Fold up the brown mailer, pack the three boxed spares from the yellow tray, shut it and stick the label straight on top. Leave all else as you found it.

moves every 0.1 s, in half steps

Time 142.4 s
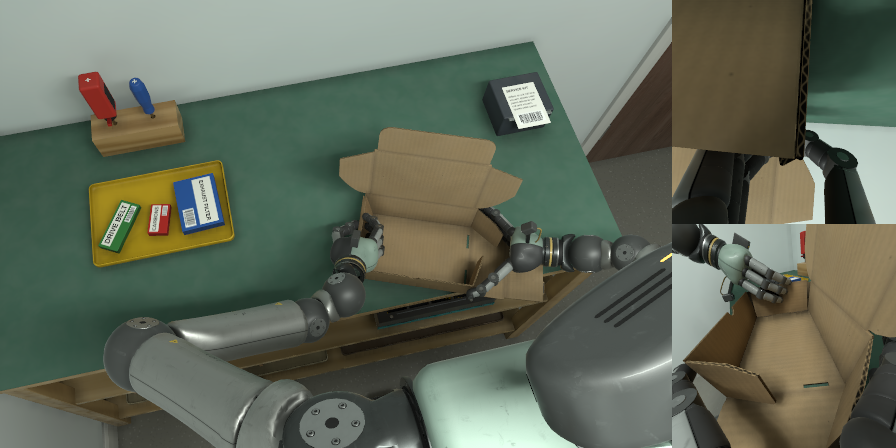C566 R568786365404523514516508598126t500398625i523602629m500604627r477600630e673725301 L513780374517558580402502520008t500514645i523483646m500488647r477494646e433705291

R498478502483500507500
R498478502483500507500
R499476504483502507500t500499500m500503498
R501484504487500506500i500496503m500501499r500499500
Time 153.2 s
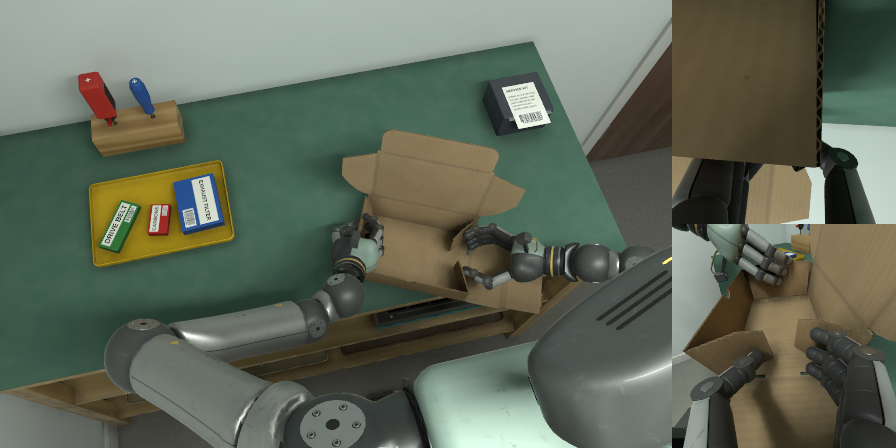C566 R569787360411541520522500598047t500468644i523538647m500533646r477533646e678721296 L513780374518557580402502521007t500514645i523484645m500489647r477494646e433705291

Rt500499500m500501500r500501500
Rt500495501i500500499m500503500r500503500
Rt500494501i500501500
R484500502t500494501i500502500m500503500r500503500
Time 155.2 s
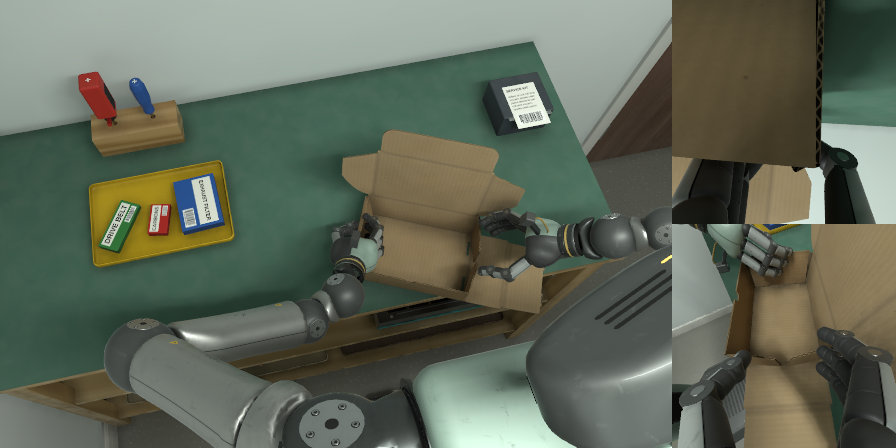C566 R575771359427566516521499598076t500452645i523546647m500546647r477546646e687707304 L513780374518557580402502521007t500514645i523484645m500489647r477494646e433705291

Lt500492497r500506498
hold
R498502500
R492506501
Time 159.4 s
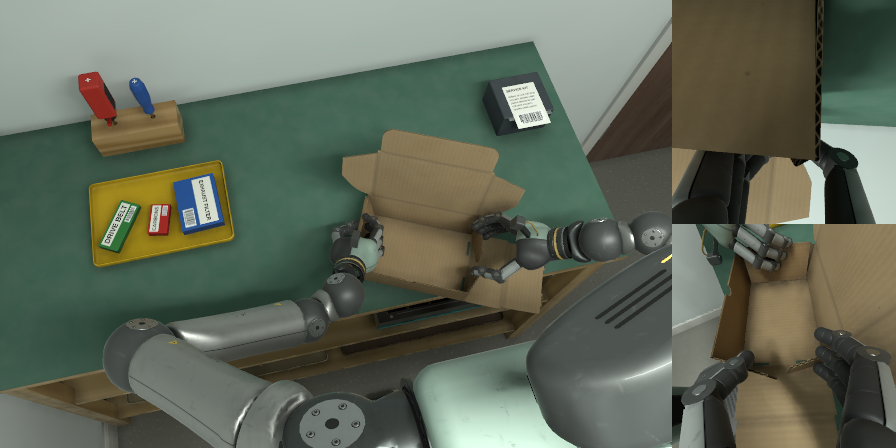C566 R572777360427566517521498598071t500456645i523542646m500545647r477542646e683712304 L513780373518557580402502521008t500514645i523483645m500488648r477494646e433705291

R504484497
R505476495t500497500i500503500m500505499r500503500
R501480494500502502500t500494500i500506500r500506500
R497492490500504502500t500491500i500509500m500505500r500509500
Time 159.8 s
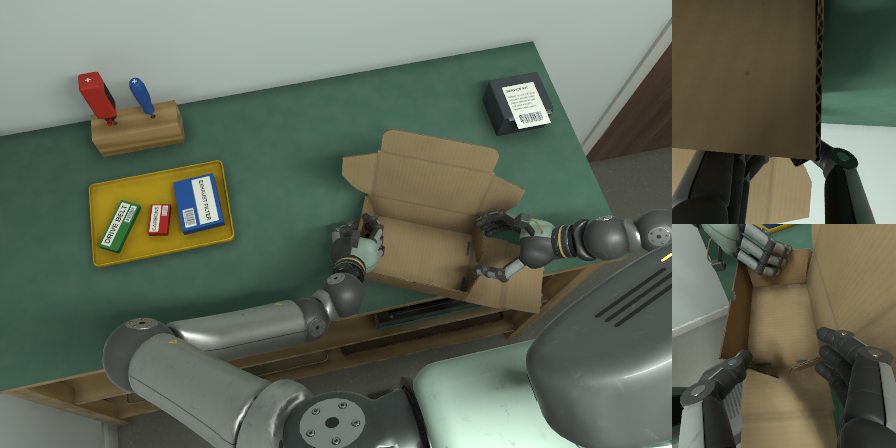C566 R573773359427566517522499597079t500453645i523546646m500549646r477546646e685710303 L513780373518558580402502521008t500514645i523483645m500488648r477494646e433705291

R497496490502504502500t500489500i500511500m500507500r500511500
R496498488503504504500t500488500i500511500m500509500r500511500
R497498490t500487500i500511500m500510500r500512500
R497498490502504502500t500488500i500511500m500511500r500511500
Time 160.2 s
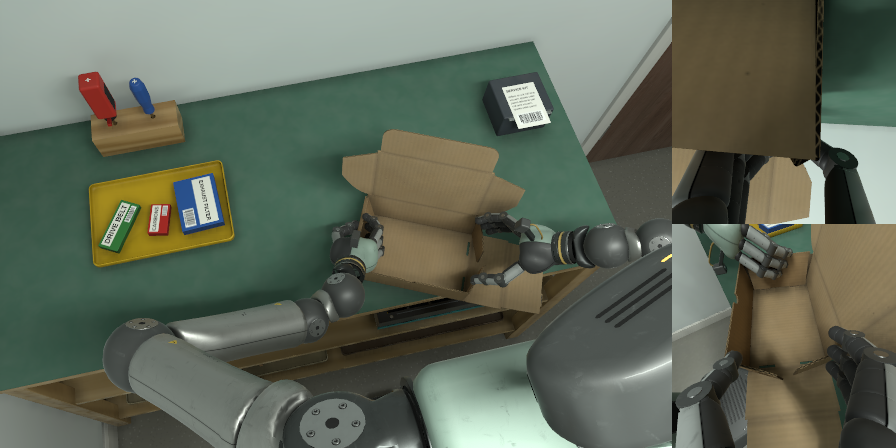C566 R572773357426564520525498597103t500439645i523560647m500560647r477560647e686710301 L513780373518558580402502521008t500514645i523483645m500488648r477494646e433705291

R495496491502504502500t500490500i500511500m500511500r500511500
R494498489503504504500t500490500i500510500m500509500r500509500
R497498490503504504500m500506500r500506500
R497498490502504502500t500495500
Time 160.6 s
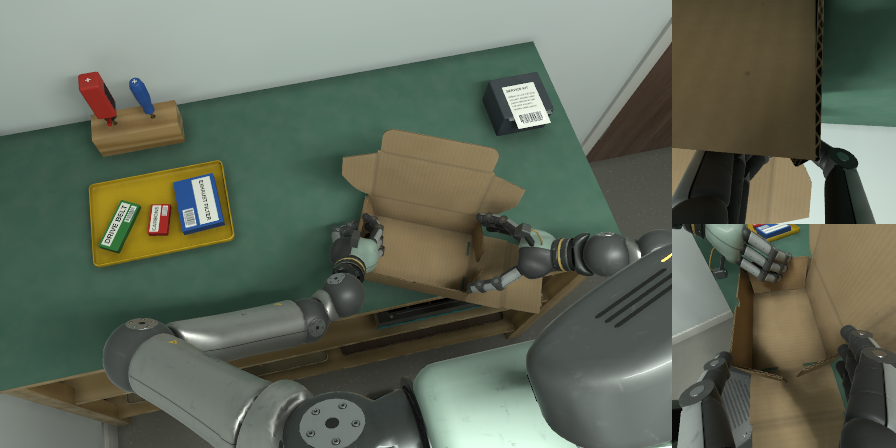C566 R571773356426563523528497596125t500429645i523571647m500571646r477571647e686710298 L513780373518558580402502521008t500514645i523483645m500488648r477494646e433705291

R497498490500504502500
R497496490501504504500
R497496490503504504500
R495498491
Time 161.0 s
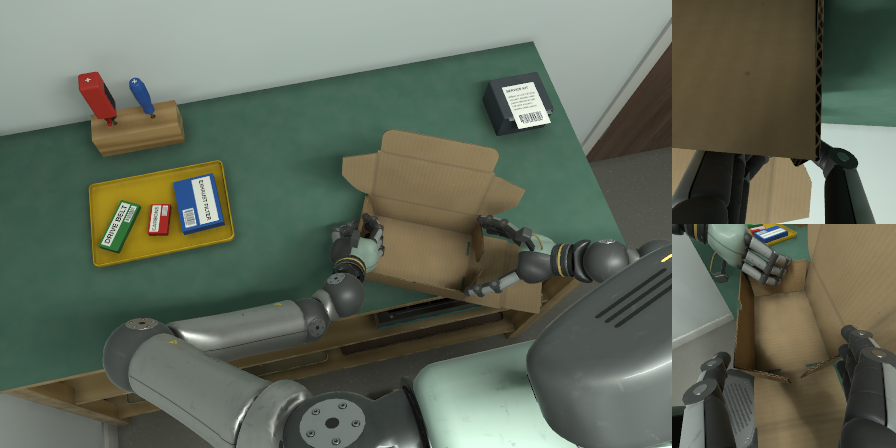C566 R571772354425561526530497595126t500427645i523572647m500572646r477572647e687710296 L513780373518558580402502521008t500514645i523483645m500488648r477494646e433705291

hold
hold
hold
R500506498
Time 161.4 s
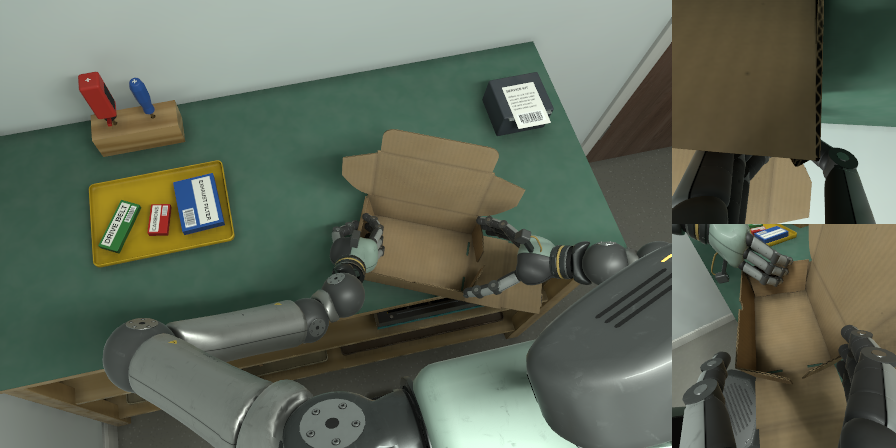C566 R570773354425561526531497595126t500427645i523572647m500572647r477572647e687710295 L513780373518558580402502521008t500514645i523483645m500488648r477494646e433705291

R497512496
R497514494
R497514496
R495516497
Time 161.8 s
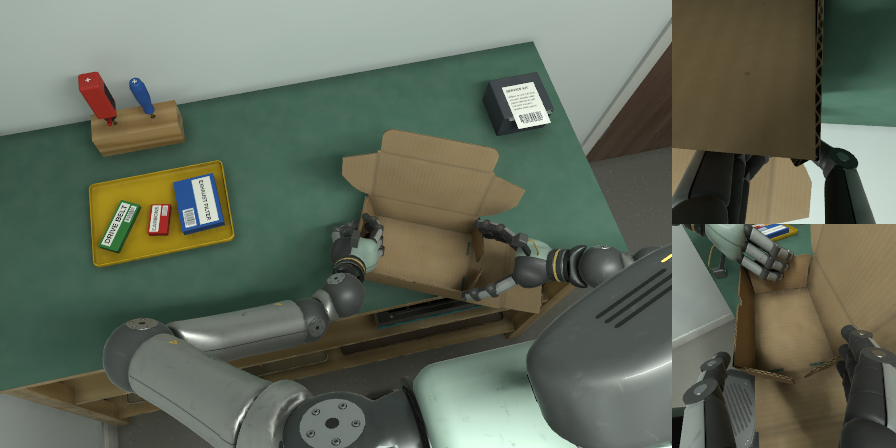C566 R570776353425561526531497595126t500427645i523572647m500572647r477572647e686712295 L513780373518558580402502521008t500514645i523483645m500488648r477494646e433705291

R496518499 Lt500495498m500506497
R496514499
R500510498
R500514498t500501500
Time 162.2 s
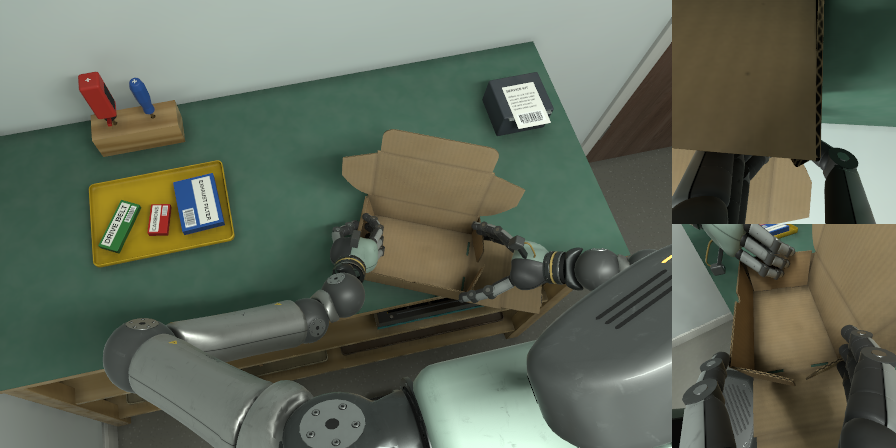C566 R569778353425560527530496595126t500426645i523572647m500572646r477572646e684714294 L513780373518557580402502521008t500515645i523483645m500489647r477494646e433705291

R502516500
R502514500
R502512500496502501500r500498501
Rt500502501m500499501r500497501
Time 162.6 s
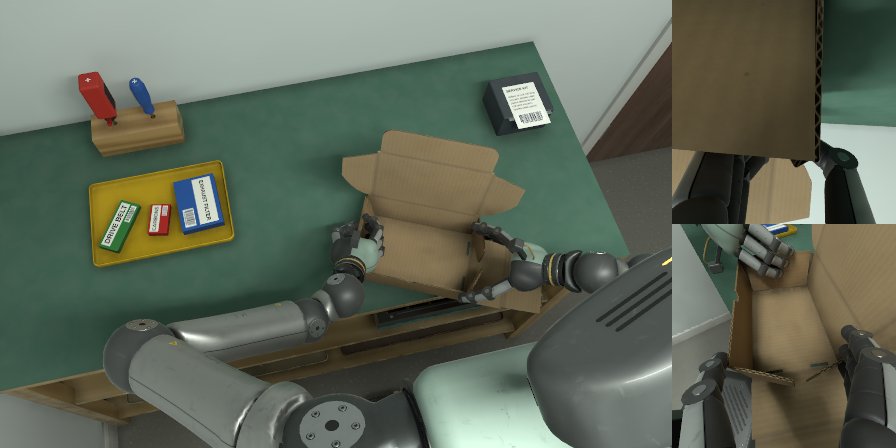C566 R569779353425560528531494595126t500426644i523572647m500572646r477573646e684715293 L513780373518557580402502521008t500515645i523483645m500489647r477495646e433705291

hold
Rm500498501r500496501
R502512500
R502516500t500503501
R502518498r500496502
R502520498t500502501i500499500m500498500r500495501
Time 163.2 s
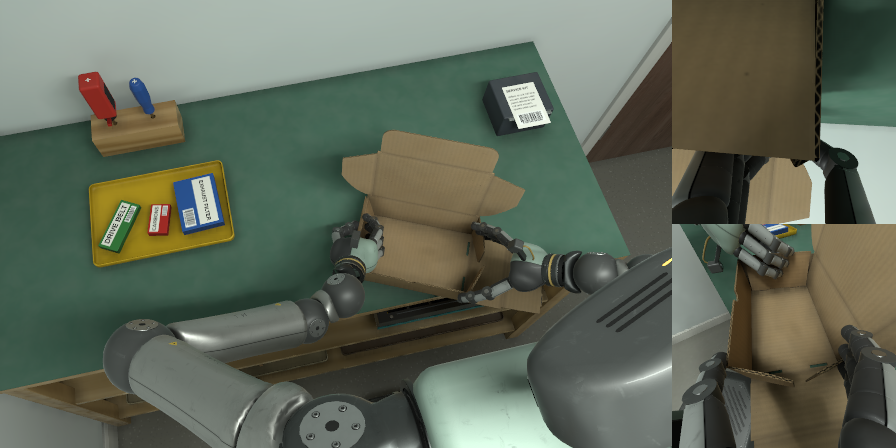C566 R569779353425559529531493595126t500426645i523572647m500571647r477573646e684715293 L513780373518557580402502521008t500515645i523483645m500489647r477495646e433705291

R504520499i500495500m500495500r500493501
R504520499t500501500
Rt500501500i500496500m500496500r500494501
Rt500507503i500499501m500498501r500495502
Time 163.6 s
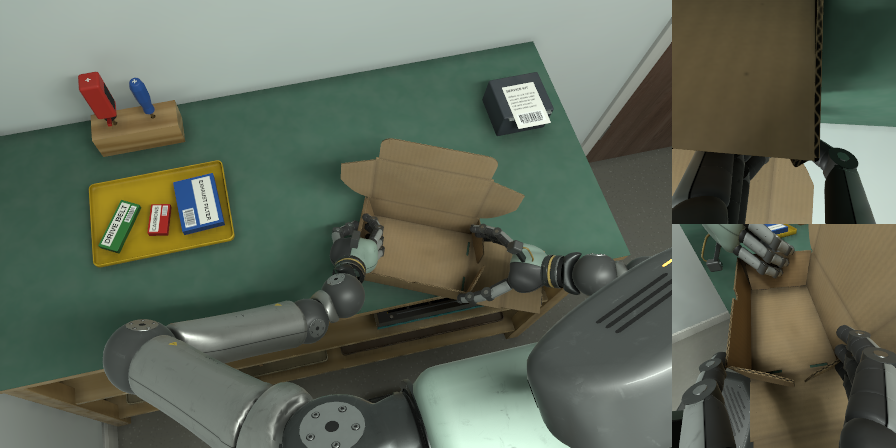C566 R569780353425559529531492595123t500426645i523567647m500567647r477569646e684715292 L513780373518557580402502521008t500515645i523483645m500489647r477495646e433705291

Rt500520505i500493502m500493502r500489503
Rt500533506i500486504m500488503r500482505
Rt500533504i500486503m500487503r500481504
Rt500528501i500488501m500488501r500480503
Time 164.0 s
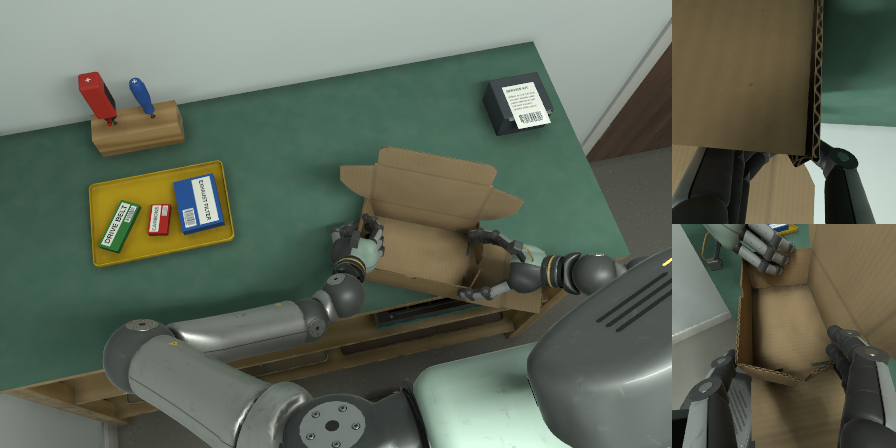C566 R569780353425560528531494595098t500440649i523555650m500556650r477568646e683716292 L513780373518557580402502521008t500515645i523483645m500488647r477495646e433705291

Rt500523501i500494500m500494500r500481503
R503512506t500519500i500498499m500497499
Rt500507498i500501498m500502498r500488500
Rt500500498i500503498m500505498r500492500
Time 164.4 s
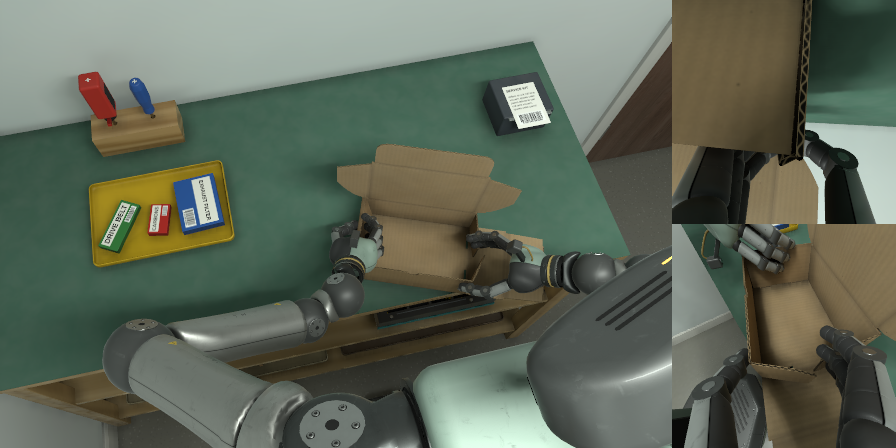C566 R569781353425560527531495595076t500453649i523550649m500546649r477558648e683716293 L512780373518558580402502521008t500515645i523483645m500489647r477495645e433705291

Rt500498497i500502498m500505498r500492499
R502506500i500500499m500504499r500490500
Ri500498499m500504499
Rt500501499i500498499m500503499
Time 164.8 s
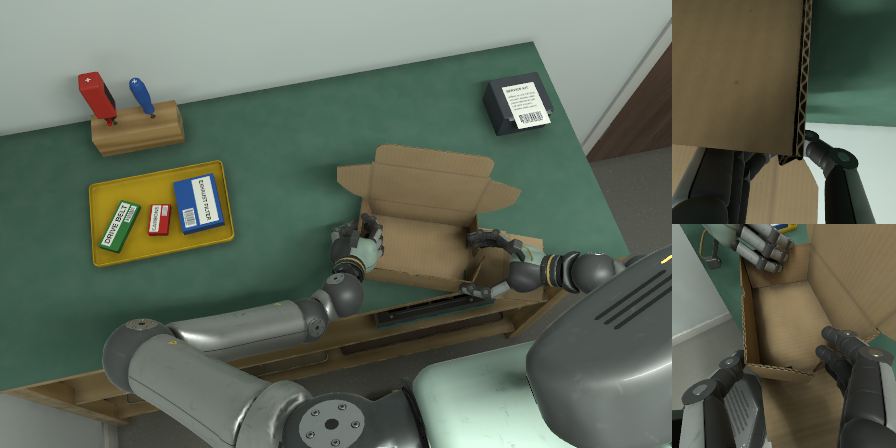C566 R569781353425560528531495595078t500448646i523550648m500545648r477557646e683716293 L512780373518558580402502521008t500515645i523483645m500489647r477495645e433705291

Rt500501499
Rt500500499i500500499m500505499 L500498500500502500500t500493497i500501500m500506498
L496496501500510500500t500487495i500504499m500509497r500505498
Ri500501500 L492494501500516500500t500484493i500506498m500511496r500507496
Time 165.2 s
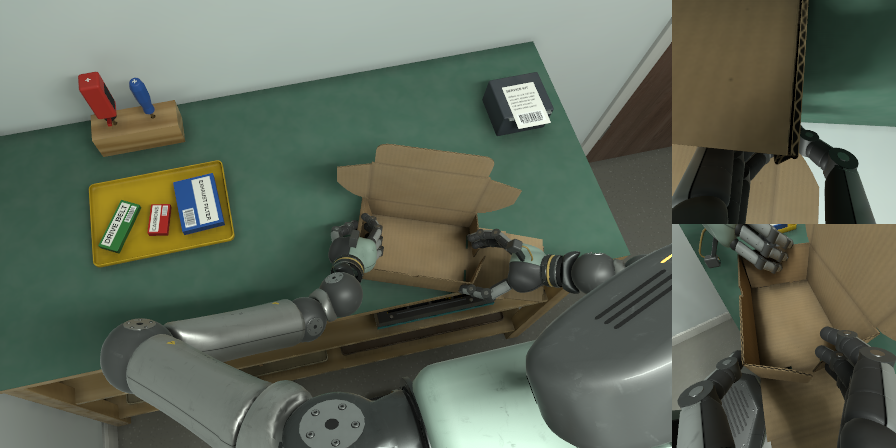C566 R569781353425560528531495595080t500447645i523549647m500544647r477557646e683716293 L512780373519558579402502522008t500514645i523483645m500489647r477496645e432703291

Rt500501500r500492500 L492494499500512500500
Rt500501500i500501500 Lm500512496r500508496
Li500503499r500509496
Rm500505500 Lt500488495m500512495r500510496
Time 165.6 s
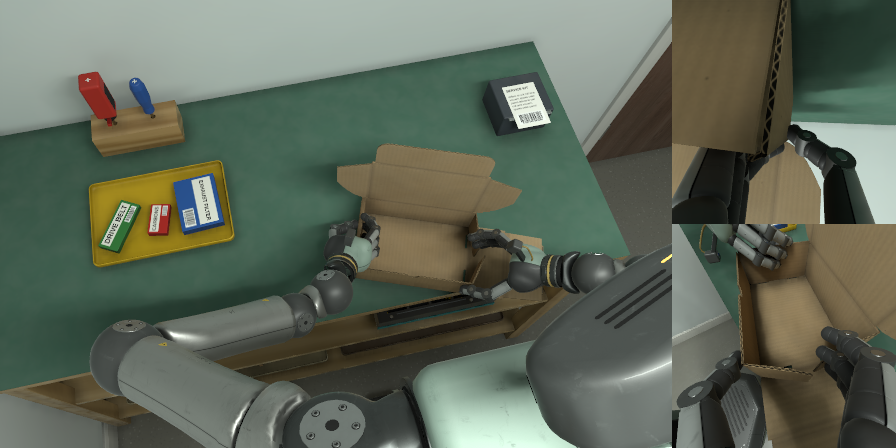C566 R569782353425560528531495595081t500446645i523550647m500545647r477556646e683716293 L512779373525558578404501529004t500511644i523486644m500490647r477495645e430701290

Rr500493501 L498498500500500500500i500502500
hold
hold
hold
L498502498
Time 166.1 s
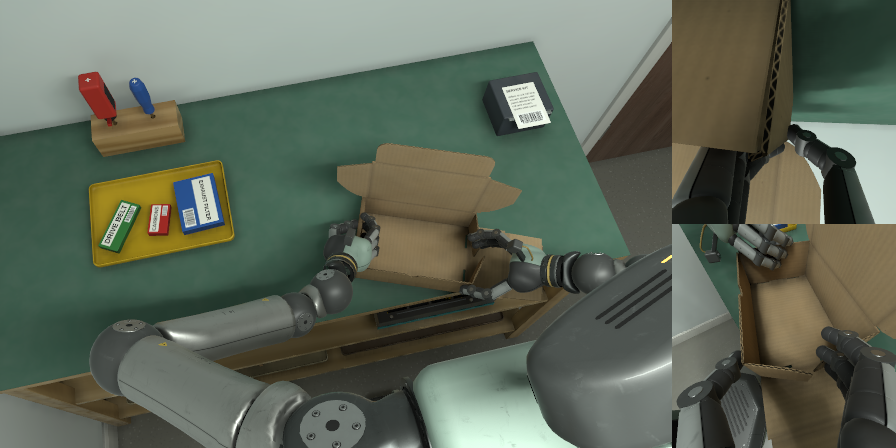C566 R569782353425560528531495595081t500446645i523550647m500545647r477556646e683716293 L512779373525558578404501529004t500511644i523487645m500490647r477495645e430701290

L498506498
L498508498
L500508498
L499510496
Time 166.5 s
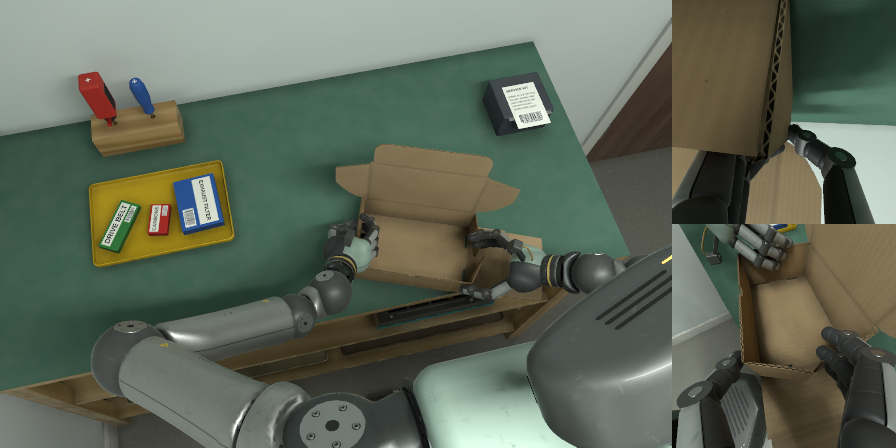C566 R569782353425560528531495595082t500446645i523550647m500545647r477557646e683716293 L511780374525557578404501529003t500511644i523487645m500490647r477495645e430702290

R500504498 L497514496
L497518496
L497520496
hold
